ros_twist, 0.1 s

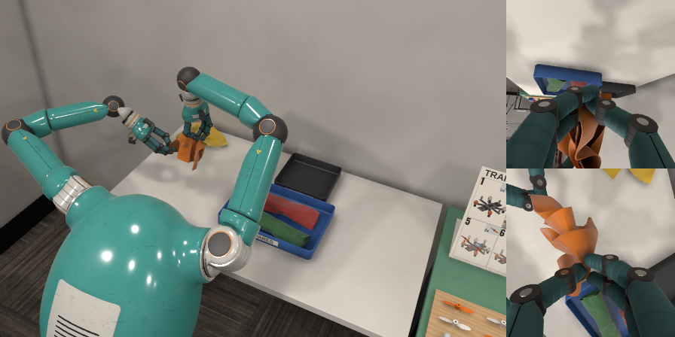R 481 64 235, 21 0 -98, 87 -45 19, 0, tips 0 -13 145, 12 1 146, -12 2 146. L 472 174 144, 19 -78 -60, 97 23 1, 0, tips 0 2 144, 12 2 145, -12 -3 147. Base. Camera -632 -590 1163, 71 29 -64, 42 -91 5

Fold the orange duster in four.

right_twist: {linear: {x: 0.000, y: 0.000, z: 0.000}, angular: {x: 0.00, y: 0.00, z: 0.00}}
right_gripper: {position: 0.000}
right_thumb: {thumb_x: 0.000, thumb_y: 0.000, thumb_z: 0.000}
right_index: {index_x: 0.000, index_y: 0.000, index_z: 0.000}
right_middle: {middle_x: 0.000, middle_y: 0.000, middle_z: 0.000}
left_twist: {linear: {x: -0.008, y: 0.028, z: 0.049}, angular: {x: 0.07, y: 0.05, z: -0.09}}
left_gripper: {position: 0.000}
left_thumb: {thumb_x: 0.000, thumb_y: 0.000, thumb_z: 0.000}
left_index: {index_x: 0.000, index_y: 0.000, index_z: 0.000}
left_middle: {middle_x: 0.000, middle_y: 0.000, middle_z: 0.000}
cmd_vel: {linear: {x: 0.000, y: 0.000}, angular: {z: 0.00}}
